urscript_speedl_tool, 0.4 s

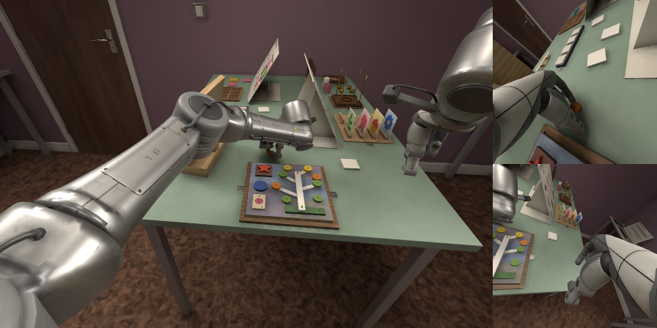R 320 285 372, 0 100 0, 55 0 84, 24, tips 15 23 122, 17 79 124, 6 47 80, -11 43 71. L 95 512 732, 0 100 0, 60 0 -80, 10, tips 17 -33 122, 18 -72 123, 7 -47 71, -11 -45 63. Base. Head 23 37. Camera 527, 0 61 79, 100 0 0

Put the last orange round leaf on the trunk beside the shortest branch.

speedl(in_tool([0.000, -0.001, -0.001, 0.00, 0.00, 0.00]), a=5) # right
rq_move(196) # right
set_thumb([0.000, 0.000, 0.000]) # right
set_index([0.000, 0.000, 0.000]) # right
set_middle([0.000, 0.000, 0.000]) # right
set_ring([0.000, 0.000, 0.000]) # right
speedl(in_tool([-0.021, 0.116, -0.112, 0.00, 0.00, 0.16]), a=5) # left
rq_move(255) # left
set_thumb([0.000, 0.000, 0.000]) # left
set_index([0.000, 0.000, 0.000]) # left
set_middle([0.000, -0.003, -0.002]) # left
set_ring([0.000, -0.002, -0.003]) # left
set_base([0.000, 0.000, 0.000])
set_head([0.00, 0.00])
